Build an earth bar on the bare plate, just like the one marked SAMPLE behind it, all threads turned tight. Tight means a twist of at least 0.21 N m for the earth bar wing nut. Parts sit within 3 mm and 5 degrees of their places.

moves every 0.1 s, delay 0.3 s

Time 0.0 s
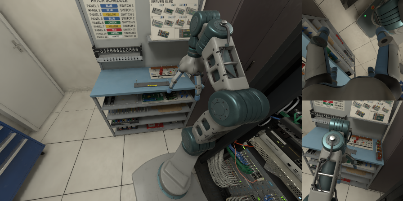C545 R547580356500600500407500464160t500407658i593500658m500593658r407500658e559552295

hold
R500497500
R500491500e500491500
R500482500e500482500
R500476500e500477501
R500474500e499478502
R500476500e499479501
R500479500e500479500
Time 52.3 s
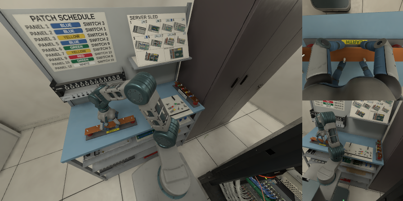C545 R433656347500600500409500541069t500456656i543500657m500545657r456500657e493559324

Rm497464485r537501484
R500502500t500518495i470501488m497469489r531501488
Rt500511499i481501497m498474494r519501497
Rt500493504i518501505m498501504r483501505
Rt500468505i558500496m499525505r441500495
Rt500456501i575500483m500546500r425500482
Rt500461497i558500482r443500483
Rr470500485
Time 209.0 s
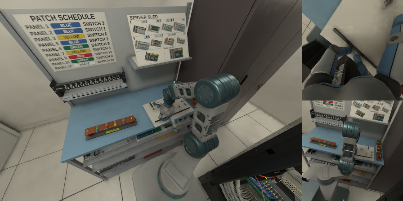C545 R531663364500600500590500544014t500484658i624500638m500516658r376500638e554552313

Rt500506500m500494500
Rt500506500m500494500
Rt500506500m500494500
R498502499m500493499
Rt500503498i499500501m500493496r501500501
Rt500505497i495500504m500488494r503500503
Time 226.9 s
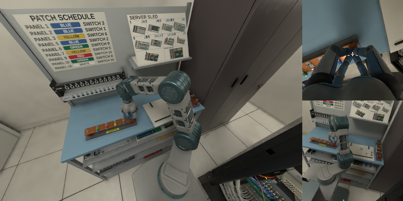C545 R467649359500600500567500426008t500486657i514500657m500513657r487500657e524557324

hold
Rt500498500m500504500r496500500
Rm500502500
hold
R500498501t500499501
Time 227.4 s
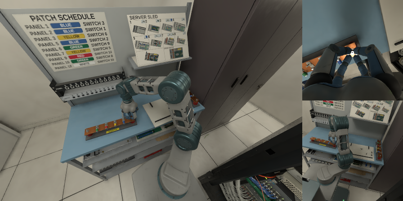C545 R467649359500600500567500426018t500481657i518500658m500518658r482500658e524557324

R499497501500503500500
R499497501500522500500e501502500
R500499500500544500500
R501500500500557500500
R500501500500560500500
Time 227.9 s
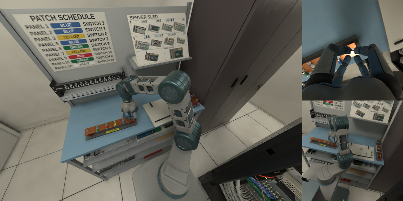C545 R467648360500600500563500422020t500480658i519500658m500519658r480500658e524557324

R500500500500560500500
R500500500500560500500r501500500
R500500500499560500500
R500500500499560500500e499503502
R500500500500559500500r502500499
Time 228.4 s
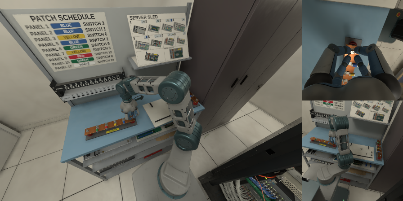C545 R467648360500600501465500406020t500480658i520500658m500519658r479500658e524557324

R500500500500559500500
R500501500500560500500
R500500501500560500500i500500499
R500500500500560500500r502500499
R500500500500560500500i499500499
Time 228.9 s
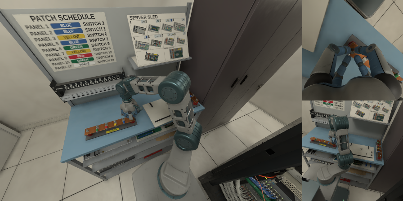C545 R467648359500600500401500488020t500480658i520500658m500519658r480500658e524557324

R500500500500560500500i498500499e501502500
R500500500500560500500
R500500500500560501500
R499500500500560501500
R500500500500560500500i497500500
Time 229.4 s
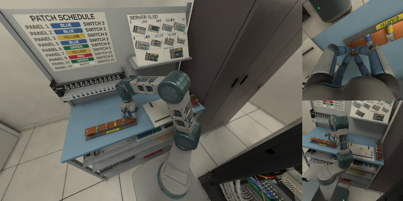C545 R467648360501600500445500583020t500480658i521500657m500519658r481500657e524557324

R500500500500559500500
R500500501500559500500
R500500500500560500500
R500500500500560500500i498500499e501502500
R500500500500560500500
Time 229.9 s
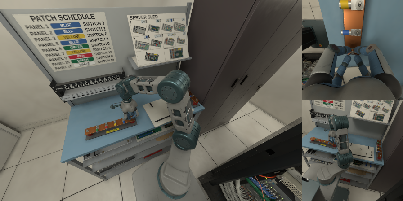C545 R467648360500600500549500587020t500480658i520500658m500519658r480500657e524557324

R501500500500560500500
R500500500500555500500
R500495500500522500500
R500489500500483500500i498500499
R500491500500456500500i499500500r501500500
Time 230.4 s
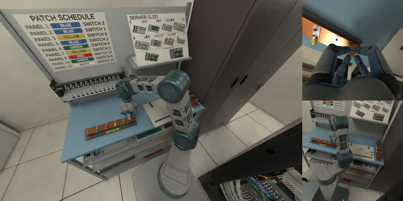C545 R467648360500600500600500497020t500480658i519500658m500519658r480500657e524557324

R500497500500444500500i501500500r499500501
R500500500500439500500
R500500500500439500500r499500500
R500499500500439500500
R500500500500439500500e502503500
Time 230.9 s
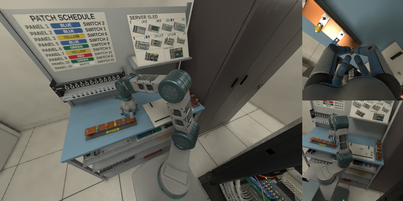C545 R467645360500600500589500546020t500480658i518500657m500519658r481500657e524556324

R500500500500439500500
R501500500499439500500
R500500500499439500500
R500500500500439500500
R500500500500439500500
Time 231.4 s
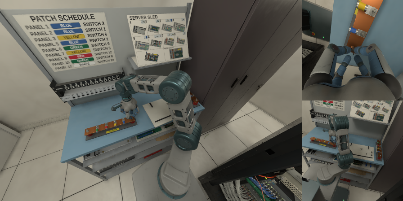C545 R467645360500600500497500600020t500480658i519500657m500519658r481500657e524557324

R499500500500439500500
R499500500500439500500
R500500500500439500500
R500500500500439500500e501504500
R500500500500439500500
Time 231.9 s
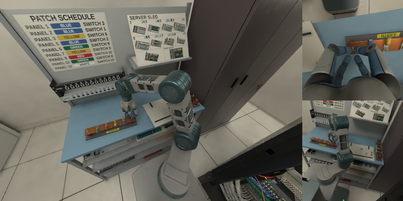C545 R467645360500600500404500530020t500480658i519500657m500519658r481500657e525557324

R501500499500440500500
R500500500500440500500
R500500500500439500500
R500500500500441500500
R500505500500455500500
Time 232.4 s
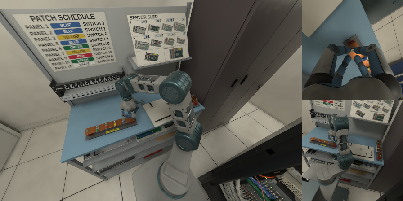C545 R467645360500600500424500435020t500480658i519500657m500519658r481500657e525557324

R500511500500475500500
R500509500500509500500
R500504500501541500500
R500501500501558500500
R500500500500561500500e502503500
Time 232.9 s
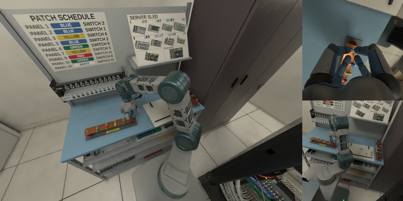C545 R467648359500600499488500401020t500480658i519500657m500519658r481500657e524558324

R500500500500561500500t500501499
R501500500500561500500
R499501500500561500500
R500501501500561500500
R500500501500561500500
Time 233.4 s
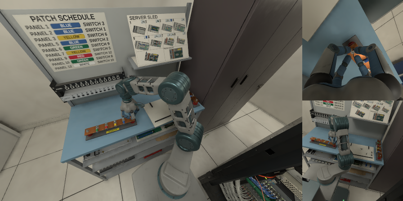C545 R467648359500600500404500471021t500480657i519500657m500520658r481500657e524558324

R500500500500561500500m500499499
R500500500500561500500
R500500501500561500500
R500500500500561500500
R500500500500561500500m500498500e503502499
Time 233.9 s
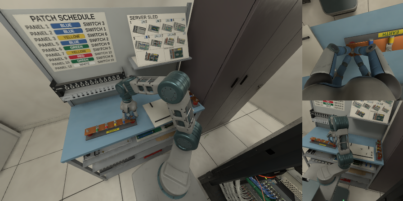C545 R467649359500600500424500565021t500480657i519500657m500520658r481500657e524557324

R500500500500561500500
R501500500500561500500t500502500
R500501500500561500500
R500500500500561500500
R500500500500561500500
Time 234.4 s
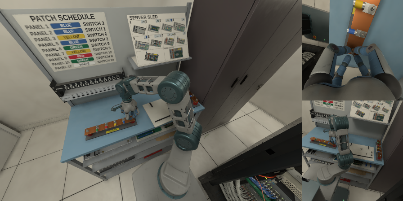C545 R467648360500600500537500593021t500480657i519500657m500520658r481500657e524557324

R500501500500561500500m500498499
R500500500501561500500
R500500500501556500500
R500495500500523500500
R500490500500485500500e504503499
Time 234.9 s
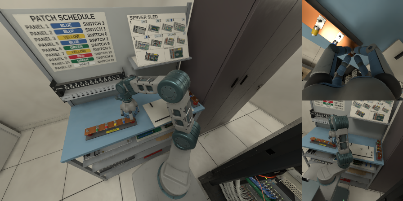C545 R467648360500600500598500518020t500481658i519500657m500520658r481500657e524557324

R500491500500478500500t500500499m500499499e503502499
R501497500500489500500t500499500m500501500
hold
R500500500
hold
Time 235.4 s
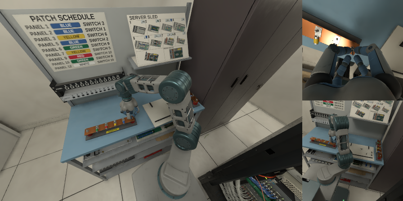C545 R466645360500600500600500503017t500482657i519500657m500518657r481500657e524556324

hold
R500500500500476500500
R500500500500451500500
R500500500500440500500
R500500500500439500500
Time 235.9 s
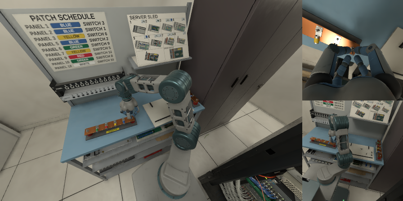C545 R467645360500600500600500508019t500481657i519500657m500519657r481500657e525556323

R500500500500439500500
R500500500500439500500
R500500500500439500500
R500500500500439500500
R500500500500439500500
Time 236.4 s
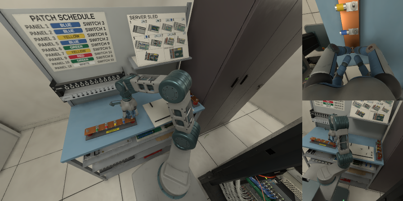C545 R467645360500600500538500592019t500481657i519500657m500519657r481500657e525556323

R500500500500439500500e501504501
R500500500500439500500
R501500500500439500500
R499500500500439500500
R499500500500439500500
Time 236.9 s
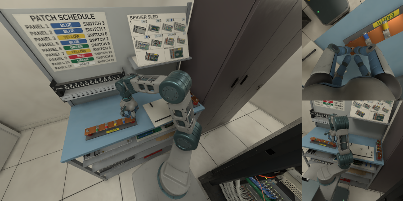C545 R467646360500600500433500575019t500481657i519500657m500519657r481500657e525557324

R500499500500439500500
R500500500501439500500
R500500500501439500500
R501500499500439500500
R501500500500440500500
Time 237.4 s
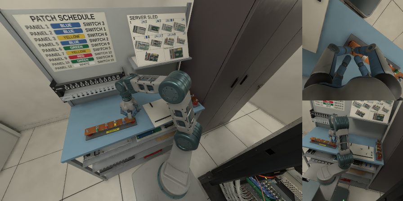C545 R467646360500600500404500472019t500481657i519500657m500519657r481500657e525557324

R500501500500442500500e501504500
R500506500500457500500
R500511500500478500500
R500509500500513500500
R500503500500543500500
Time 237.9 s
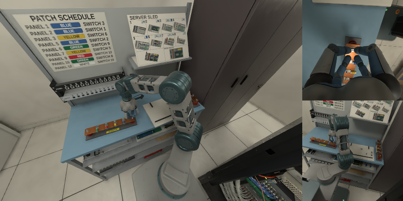C545 R467646360500600500479500402019t500481657i519500657m500519657r481500657e525557324

R500500500501558500500
R500500500500561500500
R500500500500562500500
R500500500500561500500r501500500
R500500500500561500500
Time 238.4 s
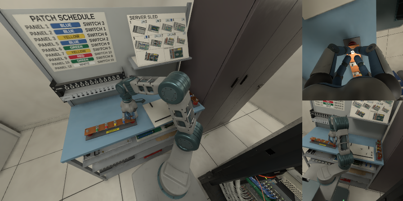C545 R467649359500600500433500426019t500481657i520500657m500519657r480500657e524558324

R500500500500561500500e499502501
R500501500500561500500r501500500
R500500500500561500500
R500500500499561500500
R500500500500561500500
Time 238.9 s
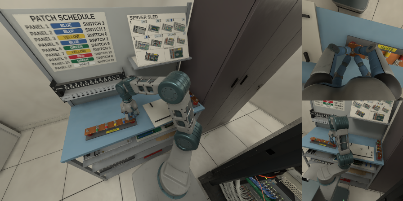C545 R467649359500600500404500529019t500481657i520500657m500519657r480500657e524558324

R500500500500561500500i500500501
R500500500500561500500r501500500e501501500
R500501500500561500500
R500500500500561500500i499500500
R500500500500561500500
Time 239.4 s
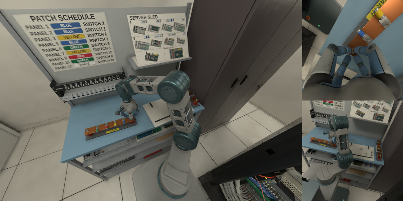C545 R467649359500600500484500599019t500481657i520500658m500519657r480500658e524557324

R500501500500561500500
R500501500501561500500i499500499r502500499
R500500500501561500500e502503499
R500500500500561500500
R501499500500554501500i499500499
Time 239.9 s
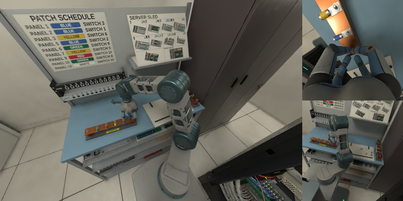C545 R467649359500600500588500548019t500481657i520500658m500519657r480500658e523557324

R500495501500518500500i498500499
R500489500500479500500
R500491500500454500500
R500497500500443500500i500500501r499500500
R500500500500440500500i501500500
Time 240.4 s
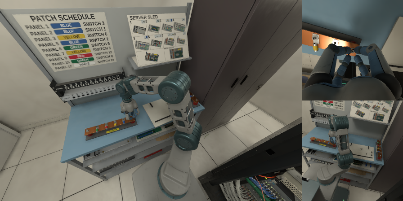C545 R467646360500600500600500498019t500481657i519500657m500519657r481500657e525557324

R500500500500439500500
R500500500500439500500
R499500500500439500500
R500500500500439500500
R500500500500439500500
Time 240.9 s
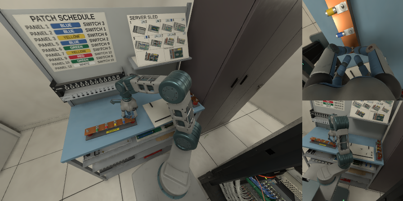C545 R467646360500600500558500582019t500481657i519500657m500519657r481500657e525557324

R500500500500439500500e502505500
R500500500500439500500
R501500500500439500500
R500500500500439500500
R500500500500439500500
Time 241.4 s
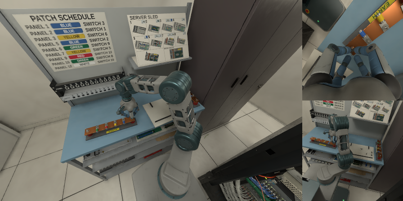C545 R467646359500600500451500587019t500481657i520500657m500519657r481500657e525557323

R500499500500439500500
R500500500500439500500
R500500500500439500500
R500500500501440500500
R500500500501440500500
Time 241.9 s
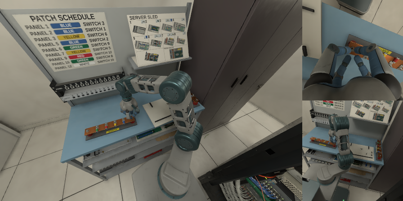C545 R467646360500600499401500483019t500481657i520500657m500519657r481500657e525557324

R499500499500439500500
R500501500500442500500
R500506500500457500500
R500511500500474500500
R500509500501488500500
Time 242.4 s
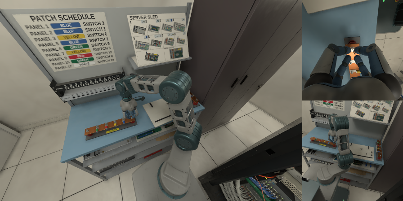C545 R467646359500600500471499404019t500481657i520500657m500519657r481500657e525557324

R501503500501496500500
hold
hold
R500500500500525500500e501504500
R500500500500550500500
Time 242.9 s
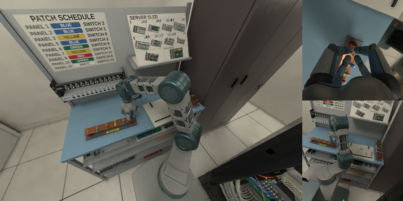C545 R467649360500600500495500400019t500481657i520500657m500519657r481500657e524557324

R500500500500560500500
R499500500500561500500
R500500500500561500500
R500500500500561500500
R500500500500561500500m500499500
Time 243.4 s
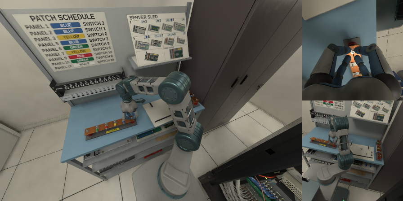C545 R467649359500600500425500434021t500480658i520500657m500520657r481500657e524558324

R500500500500561500500
R500500501500561500500
R500501501500561500500e502503500
R500501500500561501500
R501500500500561501500m500499500
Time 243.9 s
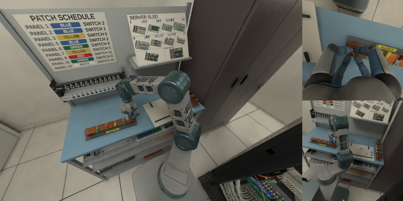C545 R467648359500600500404500528021t500480658i520500657m500520658r481500657e524557324

R500500500499561500500t500501499m500498500
R500500500499561500500
R500500500500561500500t500502499
R500500500500561500500
R500500500500561500500m500498499
